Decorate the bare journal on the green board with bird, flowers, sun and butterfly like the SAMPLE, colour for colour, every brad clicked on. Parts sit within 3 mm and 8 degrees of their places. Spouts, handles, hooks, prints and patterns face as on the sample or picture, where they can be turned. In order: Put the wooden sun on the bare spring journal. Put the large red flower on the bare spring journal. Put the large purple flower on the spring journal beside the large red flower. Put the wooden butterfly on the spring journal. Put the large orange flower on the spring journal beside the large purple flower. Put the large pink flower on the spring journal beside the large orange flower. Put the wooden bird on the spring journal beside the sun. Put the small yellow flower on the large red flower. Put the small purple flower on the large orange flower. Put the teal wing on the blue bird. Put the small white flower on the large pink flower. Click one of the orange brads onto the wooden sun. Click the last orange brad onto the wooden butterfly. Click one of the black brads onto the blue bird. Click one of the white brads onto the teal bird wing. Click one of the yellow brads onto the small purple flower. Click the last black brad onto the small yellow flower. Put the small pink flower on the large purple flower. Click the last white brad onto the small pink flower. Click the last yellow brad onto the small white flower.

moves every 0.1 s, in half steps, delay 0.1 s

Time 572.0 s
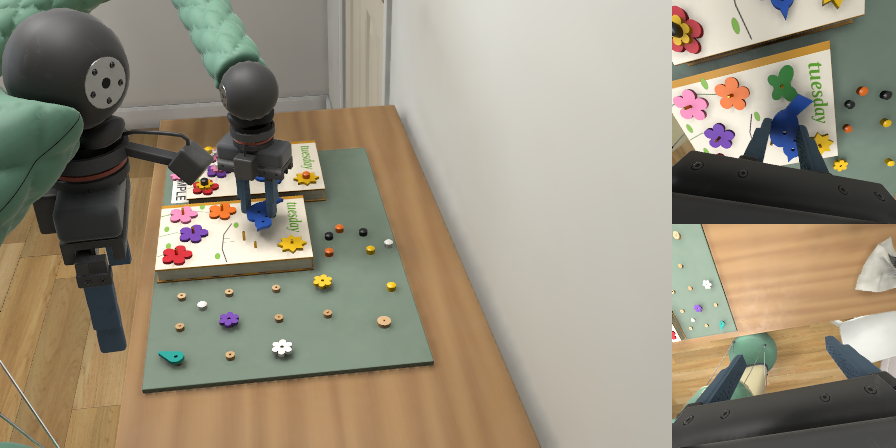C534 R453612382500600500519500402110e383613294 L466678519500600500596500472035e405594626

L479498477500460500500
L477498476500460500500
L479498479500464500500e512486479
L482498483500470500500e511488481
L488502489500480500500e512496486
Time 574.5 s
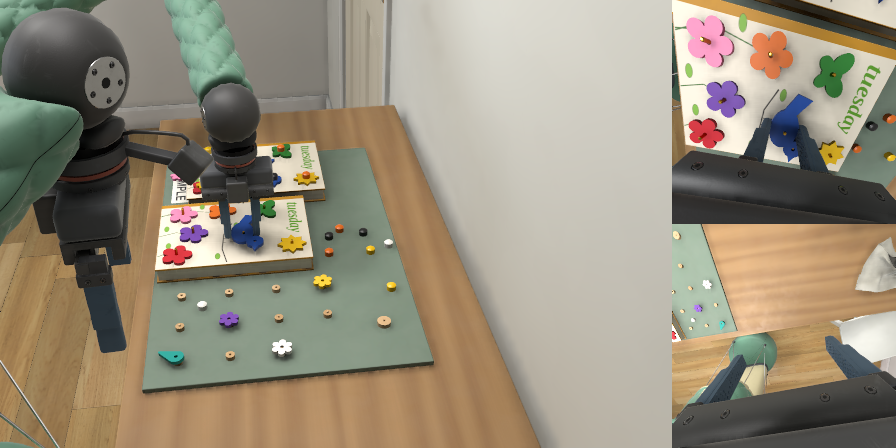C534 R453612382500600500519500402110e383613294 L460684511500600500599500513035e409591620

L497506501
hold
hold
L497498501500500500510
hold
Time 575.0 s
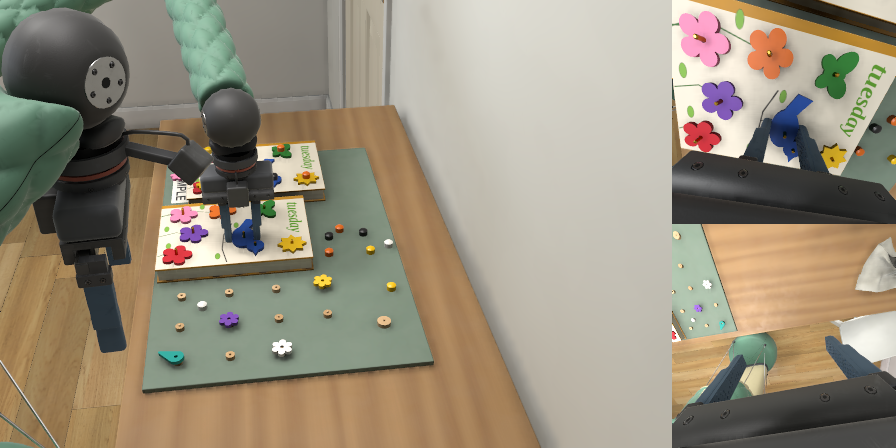C534 R453612382500600500519500402110e383613294 L460686511500600500599500513035e409592620

hold
hold
L499496502
L499486502
L500476500
L512468491498502499500
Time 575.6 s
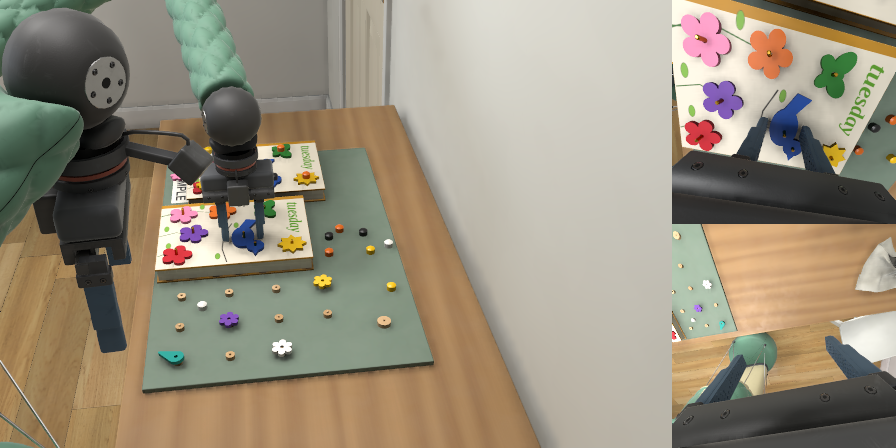C534 R453612382500600500519500402110e383613294 L460684511500600500599500513045e409592620

L530468480498506499495
L553476463500512500500e541500452
L571488450500516500500e556506433
L582496443500518500500e562516425
L585500442500518500500e562524425
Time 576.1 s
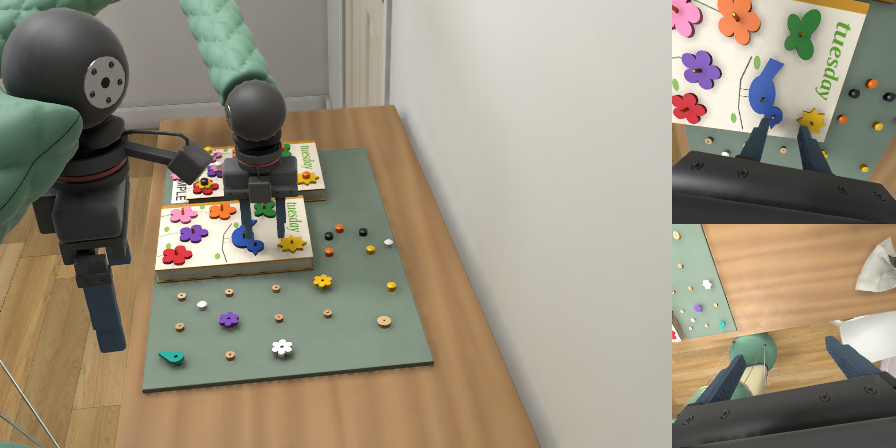C534 R453612382500600500519500402110e383613294 L472679503500600500600500505040e415590612

L581504444498516499500e560528426
L574512449499514497500
L558526461499512497500
L541534472501510498500
L521530487
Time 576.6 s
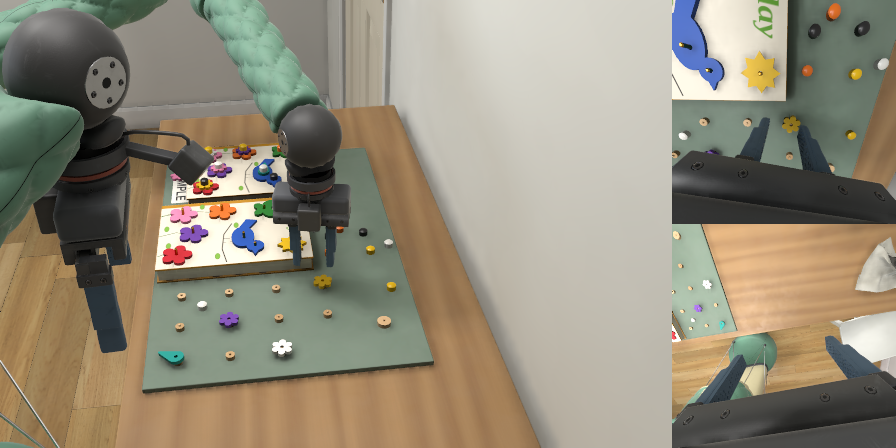C534 R453612382500600500519500402110e383613294 L491684490499600500600501491040e427596596

L508516493
L502506501498500499500
hold
hold
L497496501
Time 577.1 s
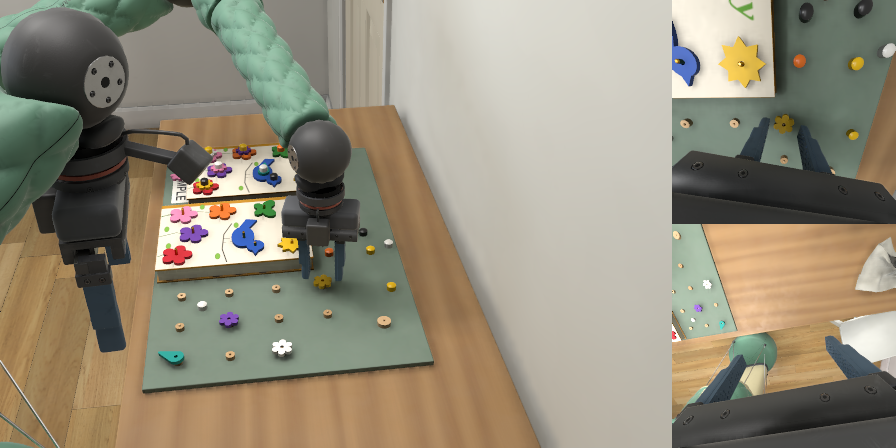C534 R452612382500600500519500402110e383613294 L494687488500600500599500490040e430599593

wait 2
L498504503
L498510503500498500500
L498514503
L497510501
L497506501
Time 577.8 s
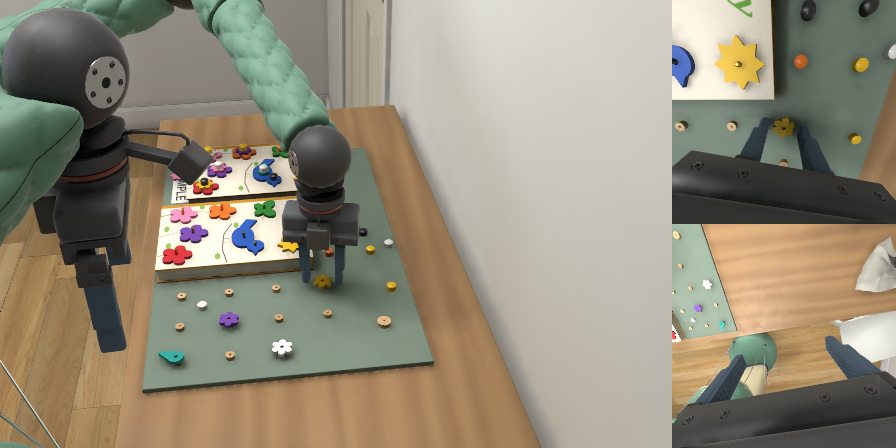C534 R453612382500600500519500402110e383613294 L494690488500600500600500491040e431600593

hold
hold
L497498501501500498475
hold
hold
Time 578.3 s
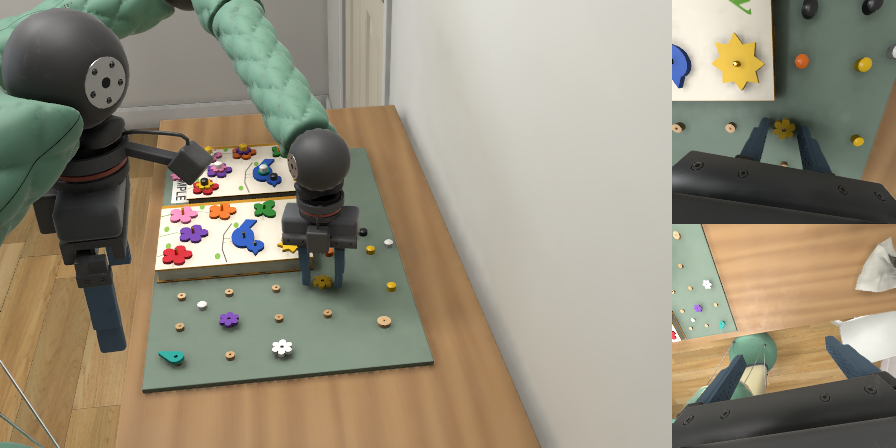C534 R453612382500600500519500402110e383613294 L493691488500600500600500491040e431601593

hold
hold
hold
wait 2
L497490501
L496480503
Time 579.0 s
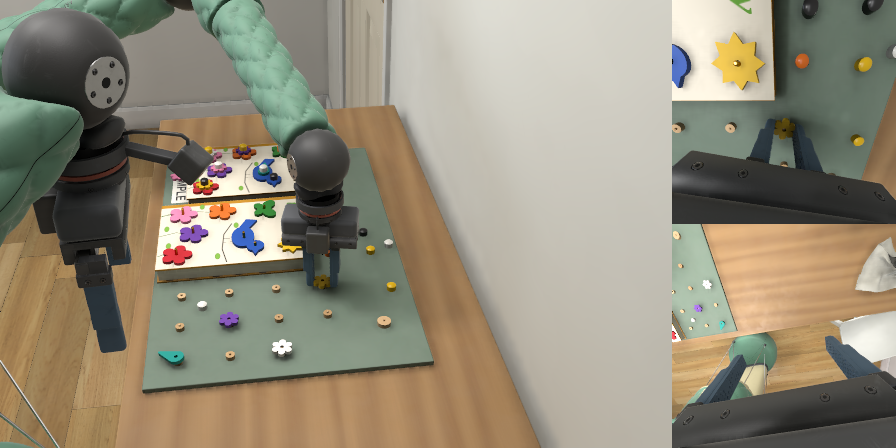C534 R453612382500600500519500402110e383613294 L493691488500600500600500491025e431601593

L482464504498502499500e495486502
L458448509498506499500e483474514
L431446512500510500500e477474526
L406464517499514502500e472478535
L394484519499514502500e471486539
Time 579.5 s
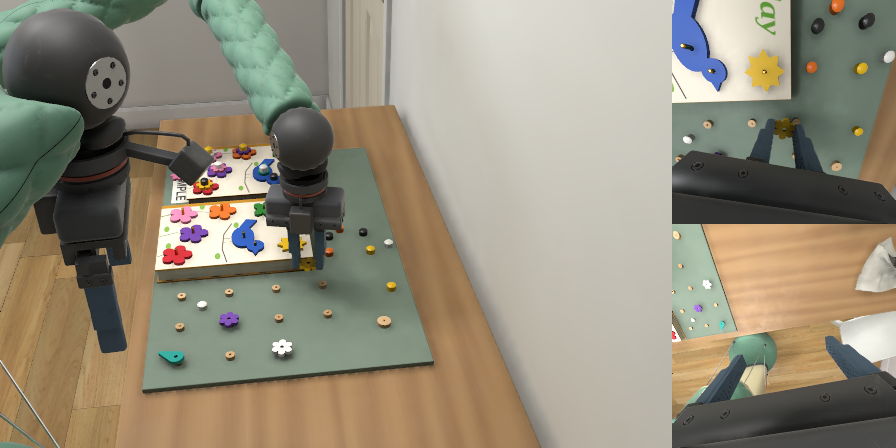C534 R452612382500600500519500402110e383613294 L486682490501600500599499487025e426595597

L388494520499514502500e472494542
L386498519502516501500e474496538
L386498519502516501500e473494536
L386498519502516501500e474494534
L391496519499516502500e474496534
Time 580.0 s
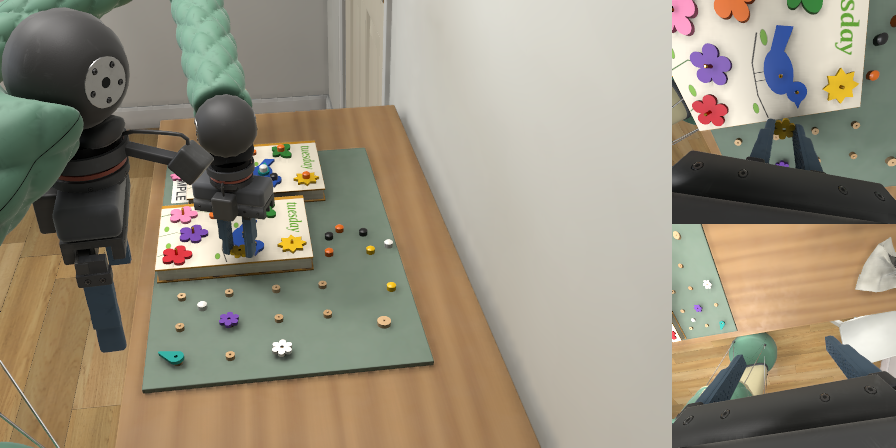C534 R453612382500600500519500402110e383613294 L459680494501600500596499474025e417590609

L403498517499514502500e479500530
L422500514499512502500e485500519
L445500508e492502510
L469498506500504500500
L485498503
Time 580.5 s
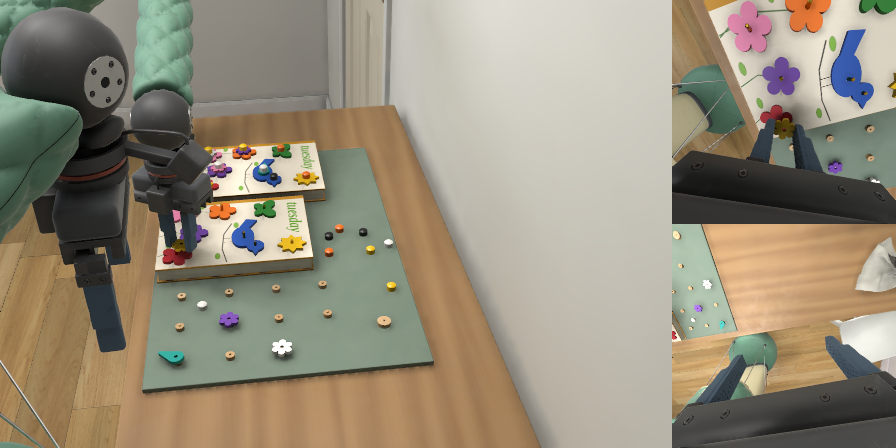C534 R452612382500600500519500402110e383613294 L437680498500600500593500463025e411588616

hold
hold
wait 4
L498500503
L498504503500502500500
L498508503
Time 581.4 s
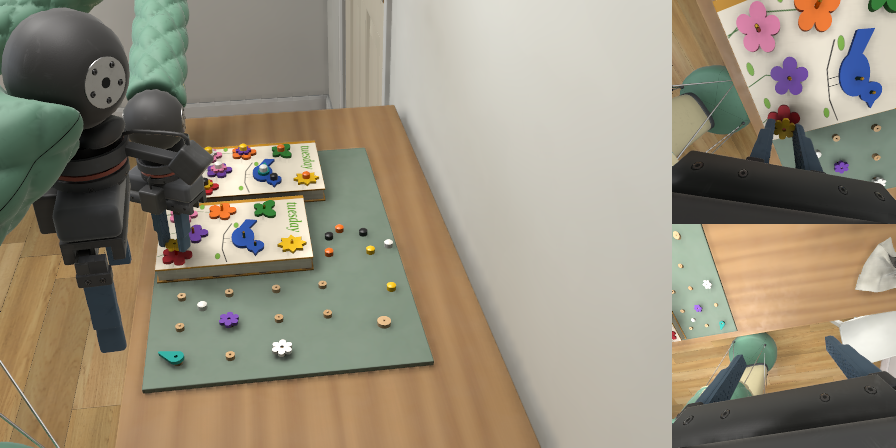C534 R453612382500600500519500402110e383613294 L435680498500600500593500463025e410588617

L499510502
L497510501
L497510501
L497510501
L499506502
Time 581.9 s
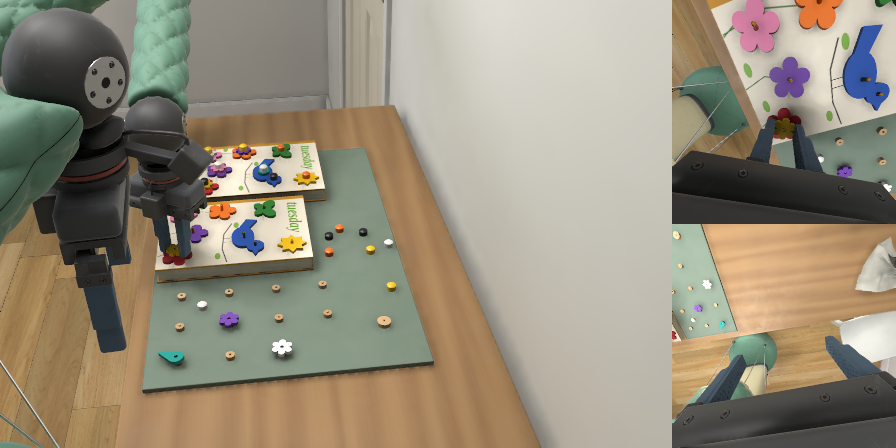C534 R453612382500600500519500402110e383613294 L435683499500600500592500462025e411590617

hold
hold
L497498501500500500510
L497498501500500500509
hold
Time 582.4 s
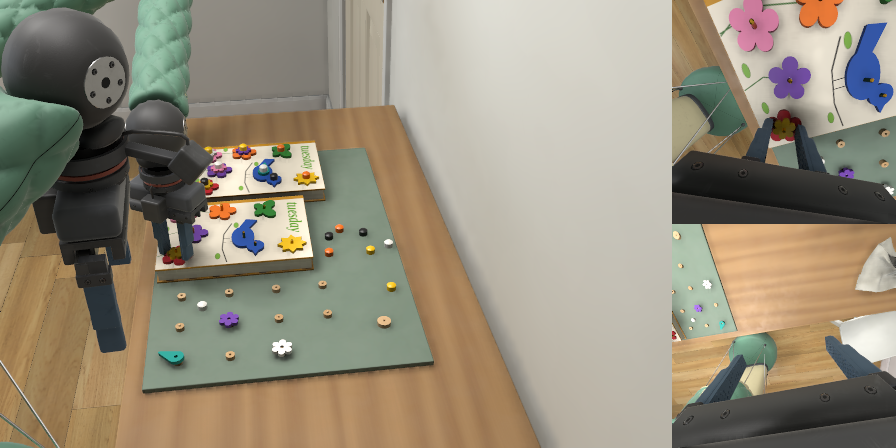C534 R453612382500600500519500402110e383613294 L435684499500600500592500462035e412591617

hold
L499496502
L499486502
L501478498500502500505
L508474486500508500500
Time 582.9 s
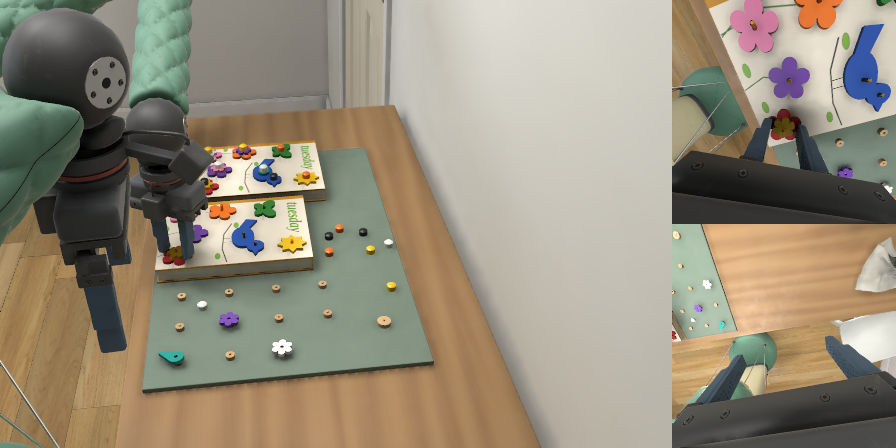C534 R453612382500600500519500402110e383613294 L435683499500600500592500462034e411590617

L517476473500516500500
L531484456500526500500
L542492445500532500500e545508443
L546498438500536500500
L546498438500536500500
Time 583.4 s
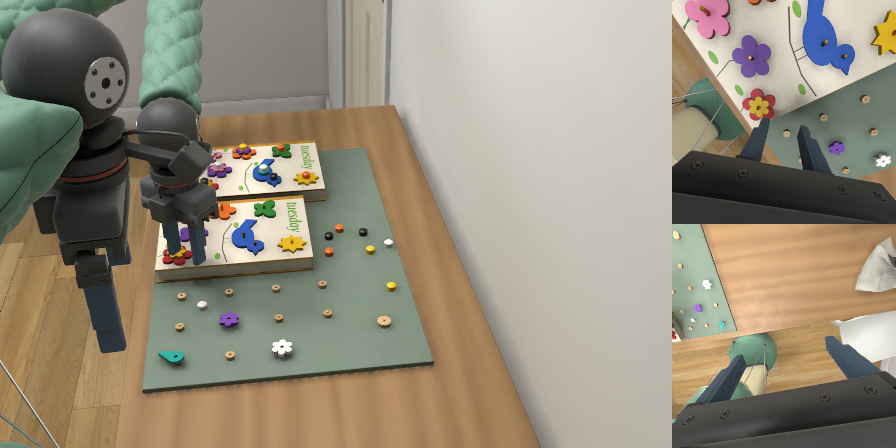C534 R453612382500600500519500402110e383613294 L443679488500600500583500444039e417590609

L546498438498536499500
L546498438498538499500
L543504439499536497500e543522435
L540512444501534498500e540522435
L533526452500528500500
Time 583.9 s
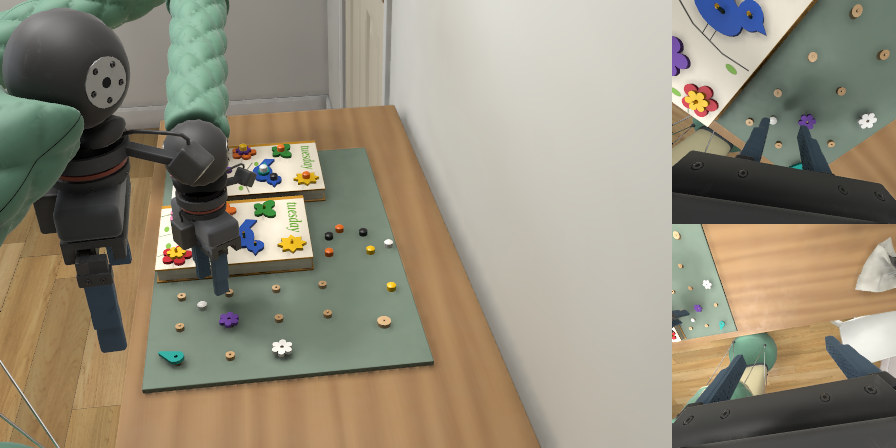C534 R453612382500600500519500402110e383613294 L455680472500600500561500420039e428594594

L525536468498520499500
L512530482498512499500
L505516491
hold
hold
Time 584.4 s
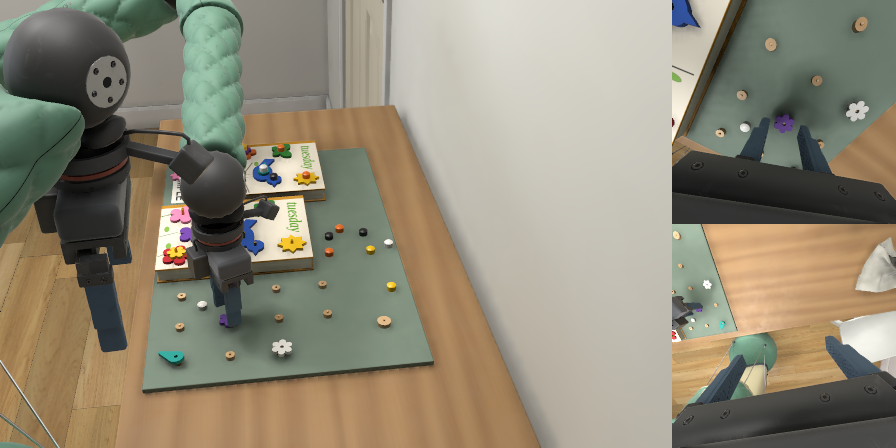C534 R453612383500600500519500402110e383613294 L460687466500600500550500413039e434600585

hold
L499498502500502500500
hold
hold
hold
L498504503
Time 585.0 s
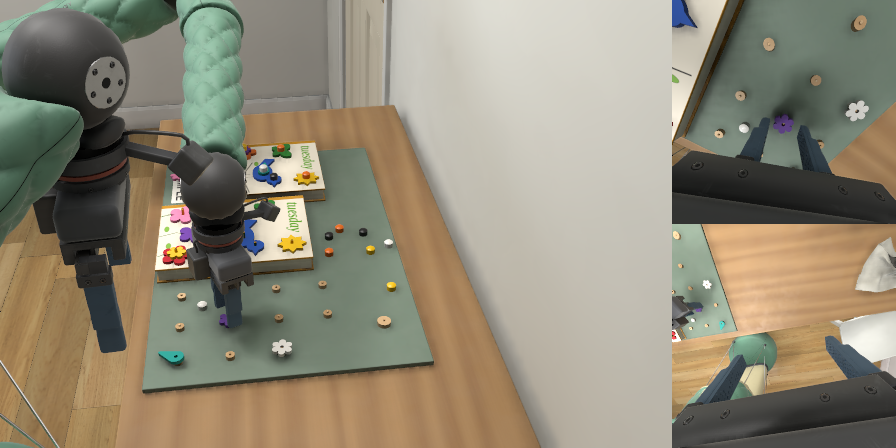C534 R453612382500600500519500402110e383613294 L460687465500600500549500413039e434600585

L498510503
L498514503
L499512502
L499508502
hold
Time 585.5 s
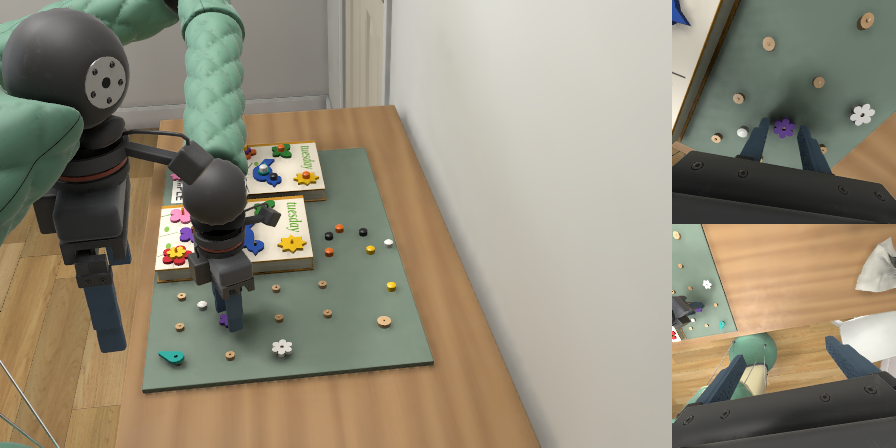C534 R453612382500600500519500402110e383613294 L460690466500600500549500413039e434602585

L497498501
L497496501499498497475
hold
L499496502500500500500
hold
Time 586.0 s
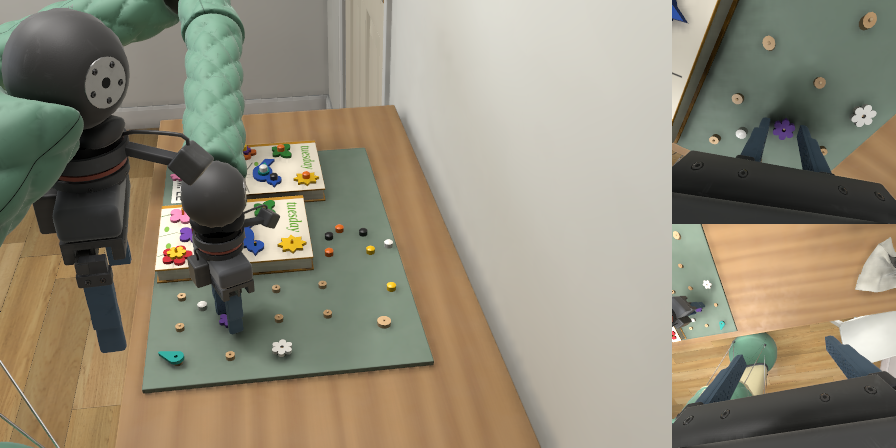C534 R453612382500600500519500402110e383613294 L460691466501600500550500413029e434602585

L497496501
L496486503
L497470510e495488504
L492452535500506500500e482480529
L486442563500510500500e468480558
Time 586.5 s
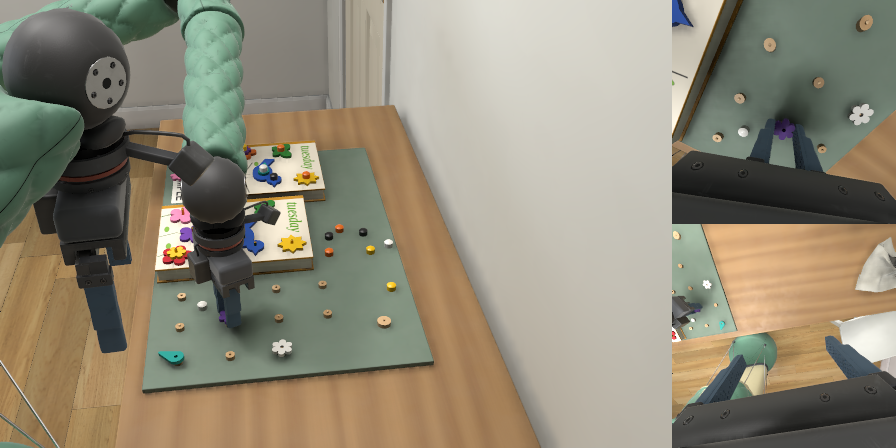C534 R453612382500600500519500402110e383613294 L460688466500600500549500413025e434601586

L481456592500514500500e457494581
L479474612500518500500e448504597
L479494621500520500500e444518604
L479496621500520500500e440518599
L478498618502520501500e436520599
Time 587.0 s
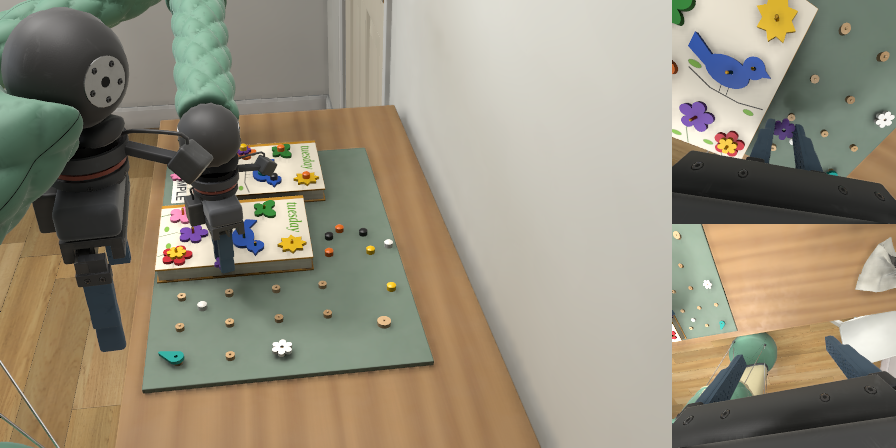C534 R452612383500600500519500402110e383613294 L456680489500600499537499407025e421598608

L477498615502520501500e433524591
L477498615502520501500e428522588
L478498614500518500500e424522584
L482498595500516500500e435520567
L485498576500512500500e447516551
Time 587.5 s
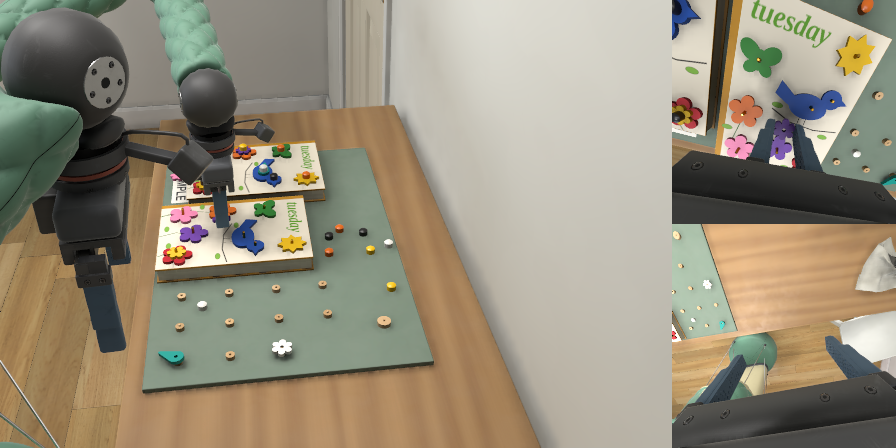C534 R452612382500600500519500402110e383613294 L451680519500600500520500402025e401603633

L492498548502508501500e471512527
L495498525
L498498508
hold
hold
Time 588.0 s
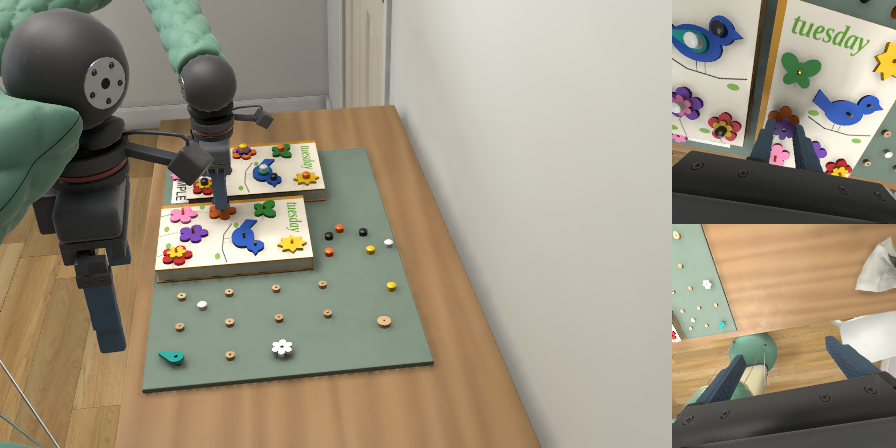C534 R453612382500600500519500402110e383614294 L449680530500600500514500401025e393605641

hold
hold
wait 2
L498500503
L497502505
L498506503
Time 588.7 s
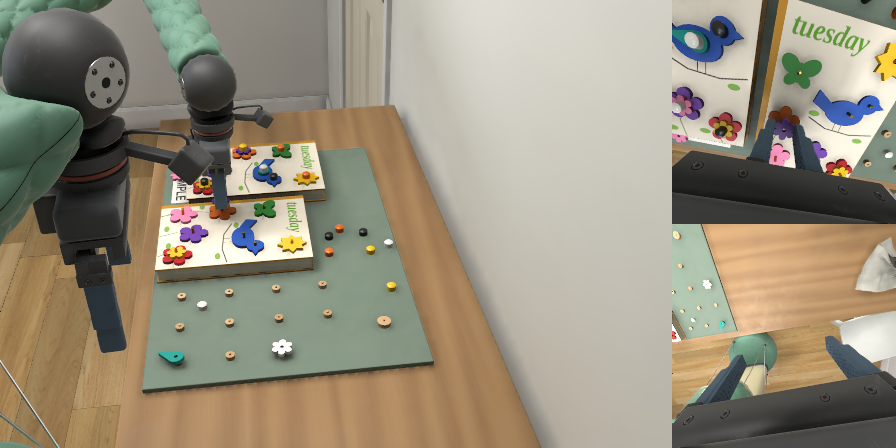C534 R453612382500600500519500402110e383613294 L449680531500600500514500401025e393605642

L499508502
L497510501
L497510501
L497510501
L497508501
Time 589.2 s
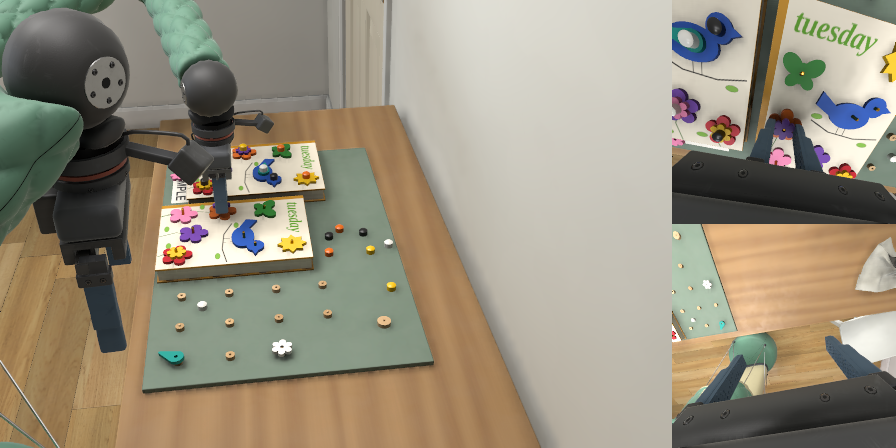C534 R453612382500600500519500402110e383613294 L449683531500600500514500401025e393606642

L497504501
hold
hold
hold
L499498502498500499510
L499498502498500499509
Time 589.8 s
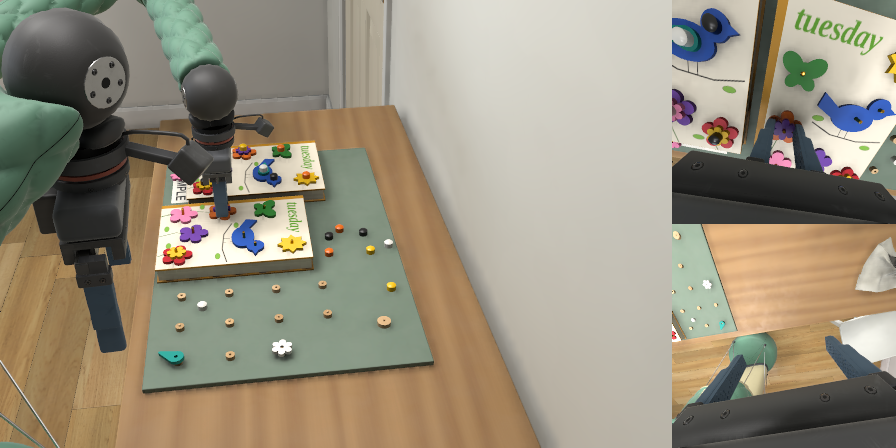C534 R453612382500600500519500402110e383613294 L449684531500600500514500401025e393607642

hold
hold
L497492501
L497480498
L495472484501502498500
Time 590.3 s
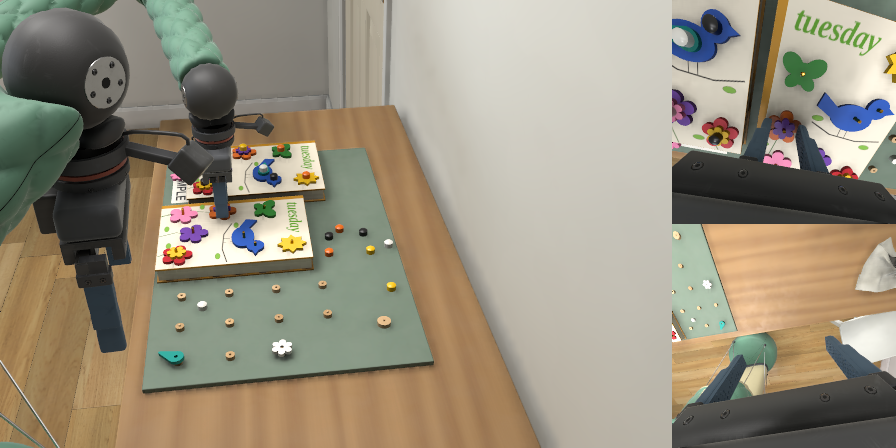C534 R453612382500600500519500402110e383613294 L449684531500600499514500401034e393607642

L496474459501504498500
L494482428500508500500e557480447
L493490405500510500500e572476428
L492494390500510500500
L491496385500510500500
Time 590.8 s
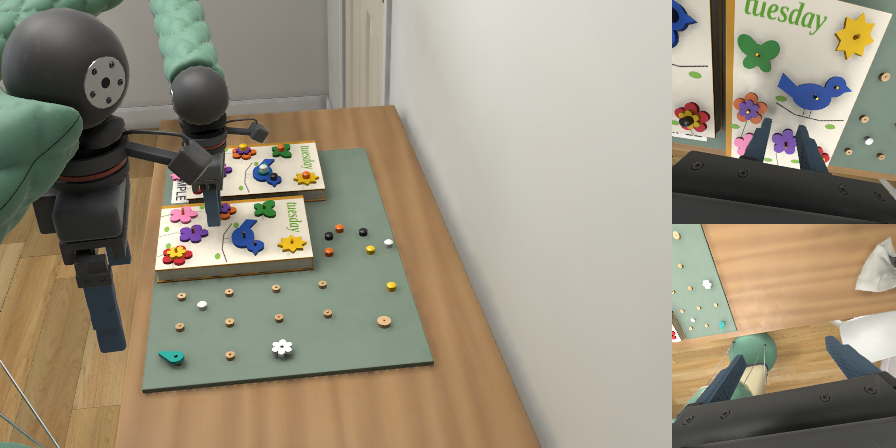C534 R453612382500600500519500402110e383613294 L448679515500600500508500400034e402602633

L491498385500512500500
L491498388498512499500e575492402
L491498385498510499500e571490397
L491496385498510499500e566494397
L491498385500512500500e565502392
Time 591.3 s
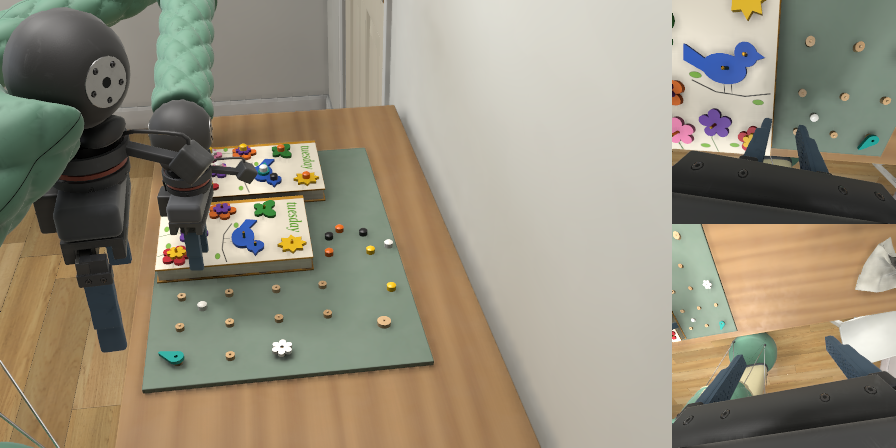C534 R453612382500600500519500402110e383613294 L446679485500600500499500400034e421598609

L493496389500512500500e557504392
L492500390498510499500e552508394
L492504390498510499500e548508389
L492514404498508499500e541516401
L491532422500508500500e536526415
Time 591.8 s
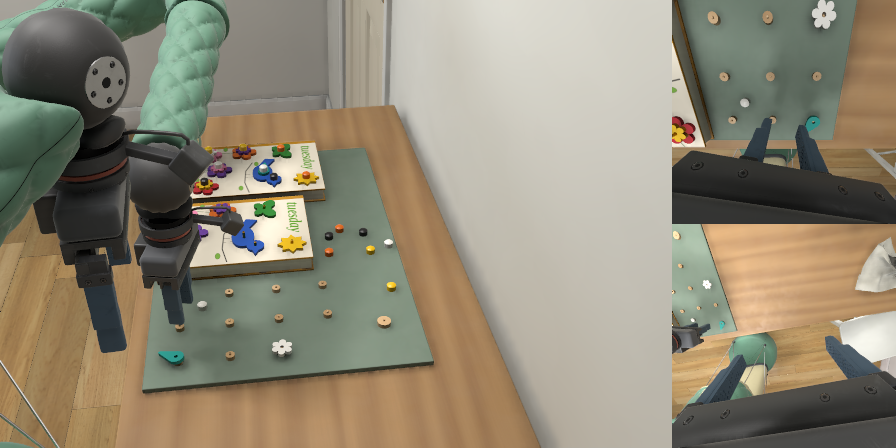C534 R453612382500600500519500402110e383613294 L445680456500600501489501401034e435597581

L495536447e528530438
L498526471498504499500e517524466
L497512489
hold
hold
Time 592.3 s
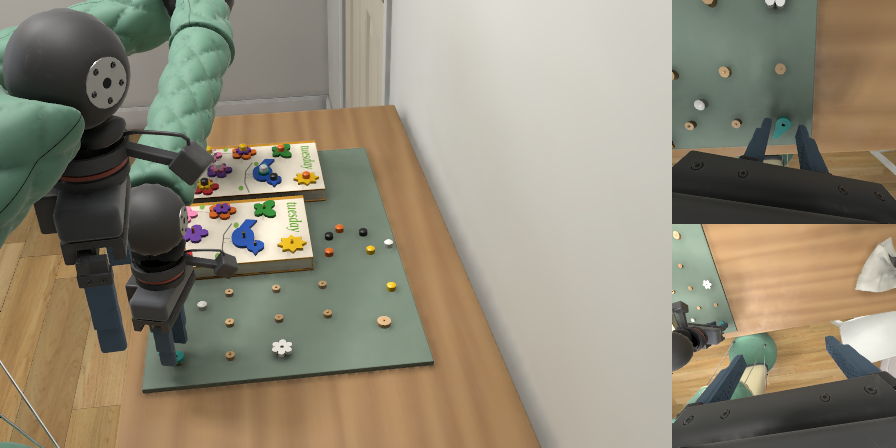C534 R453612382500600500519500402110e384613294 L444687446500600500486500401034e440601568

hold
hold
hold
hold
L499504502500492500500
L501510503500486500500
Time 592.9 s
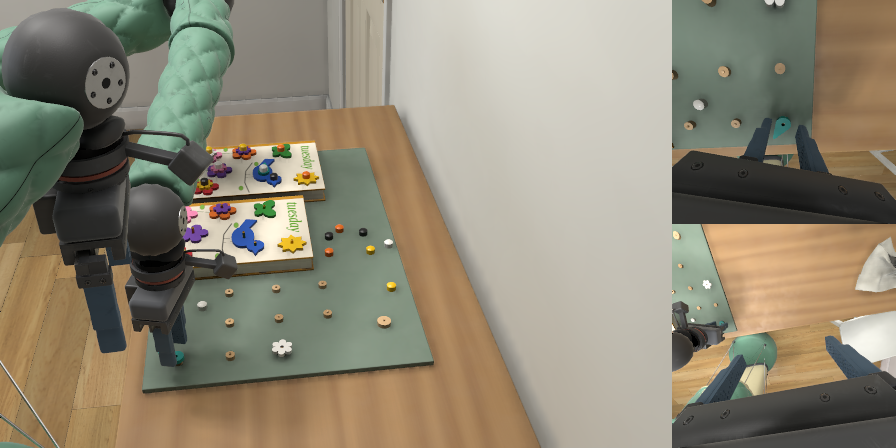C534 R453612382500600500519500402110e383613294 L444687445500600500486500401034e440601568

L501514503
L499512502
hold
L497502501
hold
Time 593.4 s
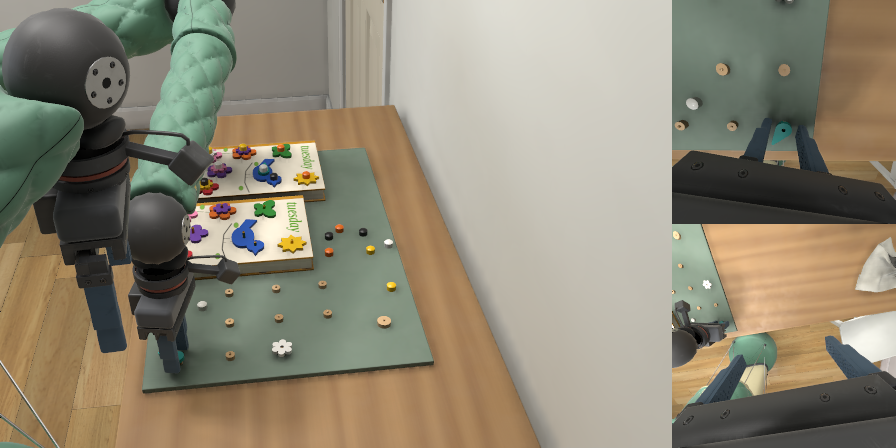C534 R453612382500600500519500402110e384613294 L444690446500600500492500400034e440603568

L497498501500500500475
hold
hold
hold
hold
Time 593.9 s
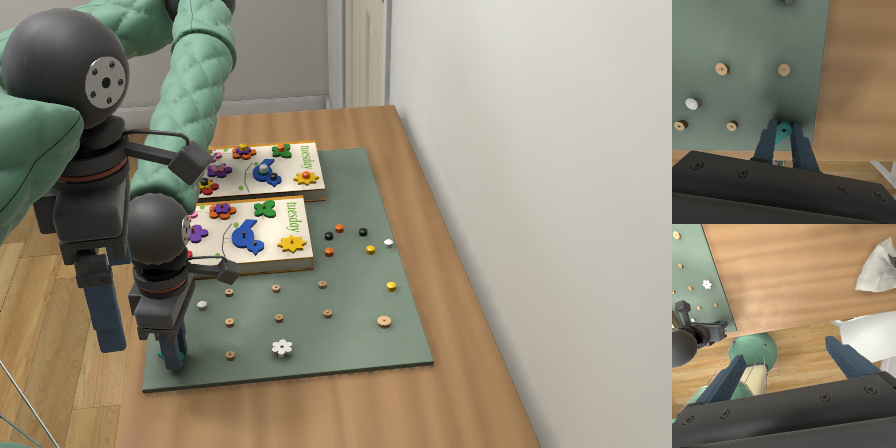C534 R453612382500600500519500402110e384613294 L444691446500600500492500400020e440603567

hold
L498492503
L499482506
L502464517500508500500
L506446535500518500500
L511448554500526500500e483490552
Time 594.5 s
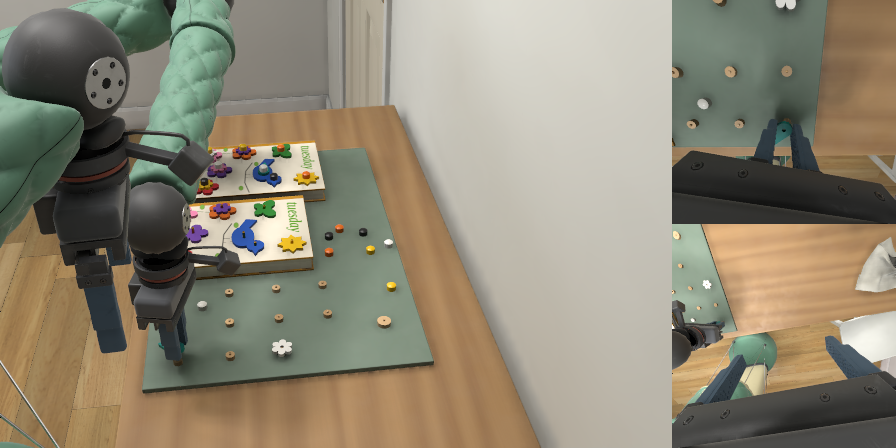C534 R453612382500600500519500402110e384613294 L445686448500600500488500401020e439602569

L515462568500534500500e480500565
L517484573500538500500e482514565
L517494576500538500500e481522567
L517498576500538500500e480522565
L517498576500538500500
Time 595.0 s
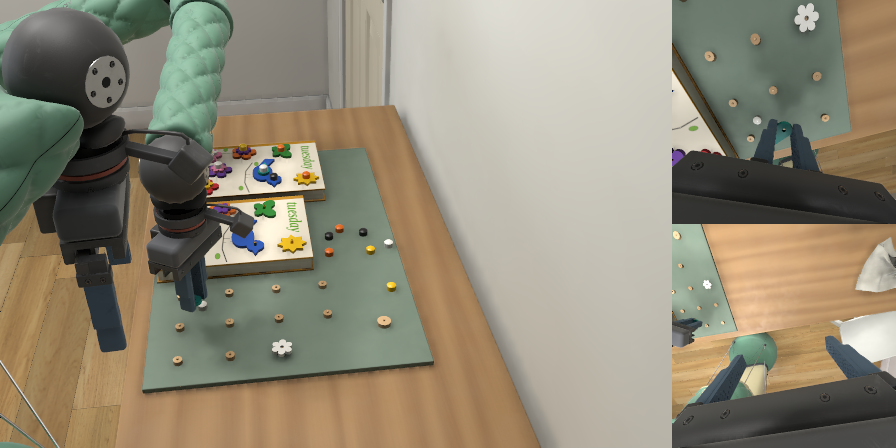C534 R453612382500600500519500402110e383613294 L449680465500600499459500409020e434601587

L516498578500540500500
L516498578502540501500
L516498578502538501500
L517498576501538498500e471518557
L517496576501538498500e468516558
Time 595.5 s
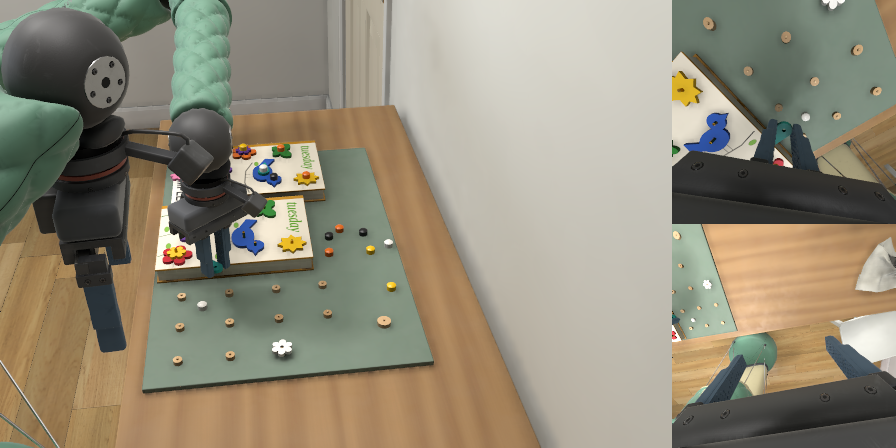C534 R453612382500600500519500402110e383613294 L454680485499600500430499429020e426607605

L516496578500540500500e466518557
L516498575500538500500
L517498573500538500500
L514498565500534500500
L512498552500526500500
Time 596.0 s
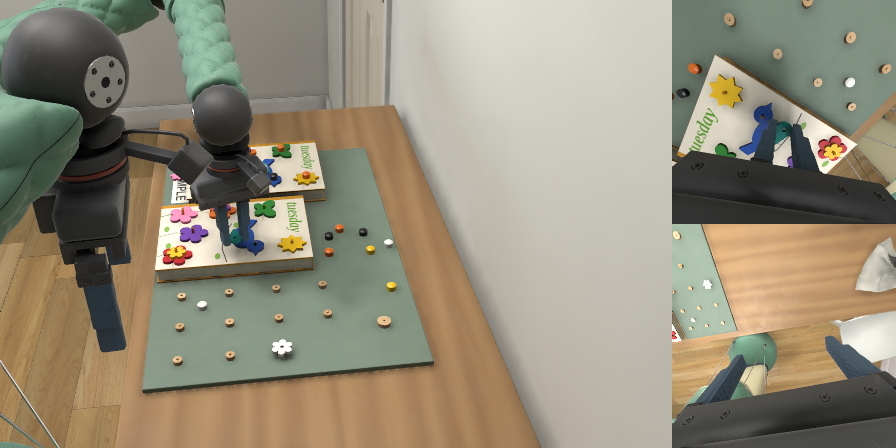C534 R453612382500600500519500402110e383613294 L459680504500600500410500457020e417611620

L507498536501518498500
L503496520501510498500
L500496509
L498496503500502500500
hold
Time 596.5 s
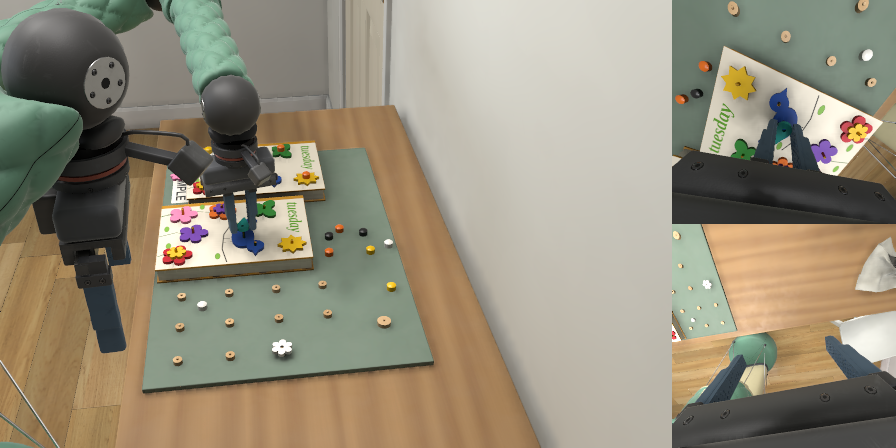C534 R453612382500600500519500402110e383613294 L461680510500600500406500467020e412613626

hold
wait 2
L497500501500502500500
L499502502500506500500
L498504503500508500500e505502496
L498506503
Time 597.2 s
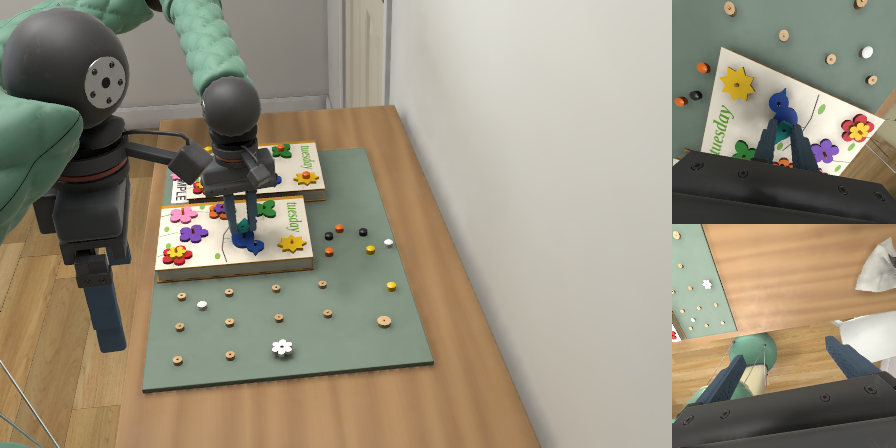C534 R453612382500600500519500402110e383613294 L461681510500600500405500470020e412613626

L497508501
L497510501
L497510501
L497510501
L496508503
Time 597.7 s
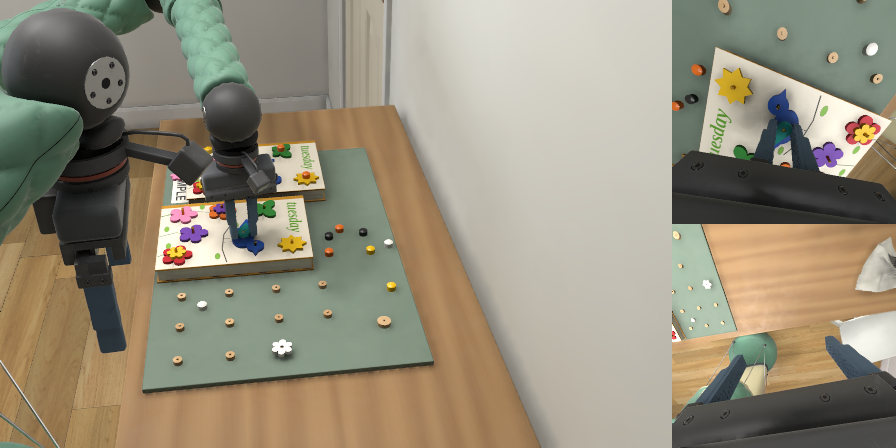C534 R453612382500600500519500402110e383613294 L461683510500600500404500471020e412614626

hold
hold
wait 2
L497502501
hold
L497500501
